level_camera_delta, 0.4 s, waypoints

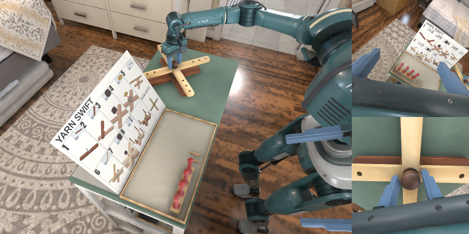R 10 691 829, 1 100 0, -79 1 -61, 42. L 194 315 126, -86 50 13, 3 -20 98, 110. Base. Camera 777, 2 80 60, 100 -2 0

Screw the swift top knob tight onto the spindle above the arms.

R500500500499412500460 L500500500 B500500500
